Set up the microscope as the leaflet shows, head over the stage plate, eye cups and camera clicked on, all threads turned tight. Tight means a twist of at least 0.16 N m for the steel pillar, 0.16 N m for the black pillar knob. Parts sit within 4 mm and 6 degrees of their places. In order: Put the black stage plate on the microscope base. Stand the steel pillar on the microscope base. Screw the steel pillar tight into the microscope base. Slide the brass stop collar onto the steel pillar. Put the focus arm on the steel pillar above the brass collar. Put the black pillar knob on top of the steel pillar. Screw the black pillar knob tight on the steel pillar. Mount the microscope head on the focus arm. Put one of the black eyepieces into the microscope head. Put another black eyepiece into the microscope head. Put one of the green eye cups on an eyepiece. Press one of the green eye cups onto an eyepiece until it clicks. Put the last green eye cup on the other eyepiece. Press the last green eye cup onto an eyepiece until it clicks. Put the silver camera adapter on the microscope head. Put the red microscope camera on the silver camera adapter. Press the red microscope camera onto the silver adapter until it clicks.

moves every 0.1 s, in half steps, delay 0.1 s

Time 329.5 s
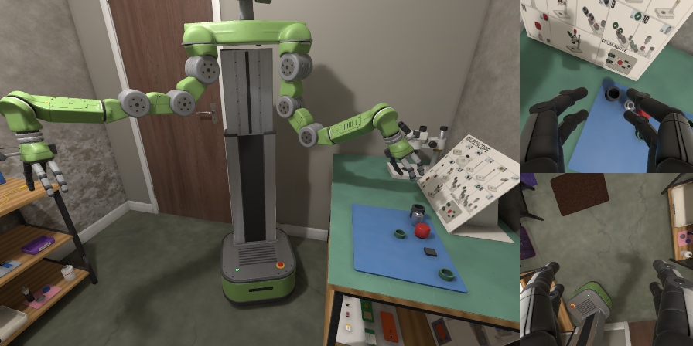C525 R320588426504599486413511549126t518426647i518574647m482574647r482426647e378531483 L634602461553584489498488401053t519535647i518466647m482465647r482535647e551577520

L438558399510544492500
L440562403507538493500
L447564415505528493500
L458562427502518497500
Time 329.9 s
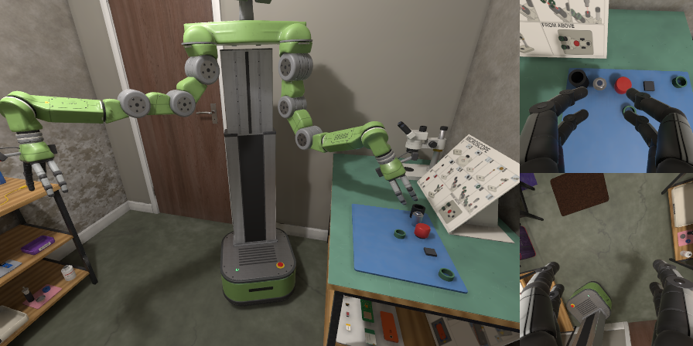C525 R320588426504599486413511549126t518426647i518574647m482574647r482426647e378531483 L621614440552583480466498406053t519535647i518466647m482465647r482535647e548579516

L475554449501510498500
L490544469
L499526487
L501510498497500501500
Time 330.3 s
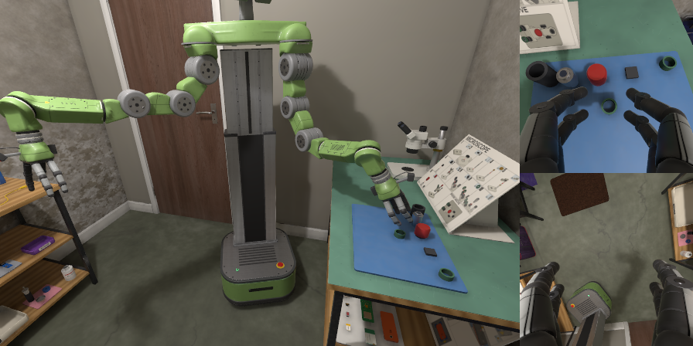C525 R320588426504599486413511549126t518426647i518574647m482574647r482426647e378531483 L615625428552582477458502409053t519535647i518466647m482465647r482535647e547580511

hold
hold
hold
L506518499t500499500i500502500m500501500r500499500
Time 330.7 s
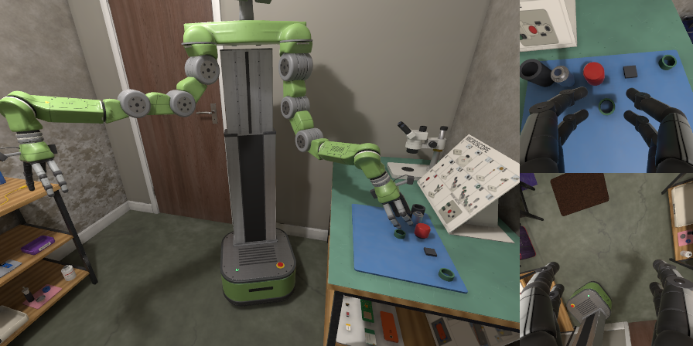C525 R320588426504599486413511549126t518426647i518574647m482574647r482426647e378531483 L615626427552582476458501409053t519535647i518466647m482465647r482535647e547580511

L509536497i500501500
L512544496497500501500
L512542496
L511536498
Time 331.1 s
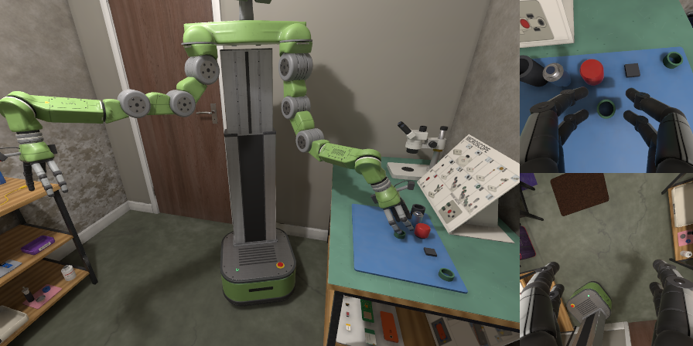C525 R320588426504599486413511549126t518426647i518574647m482574647r482426647e378531483 L616632427552582476458500409052t519534647i518467647m482466647r482534647e548580510

L509528497500502500500
L508518498
L504512501
hold
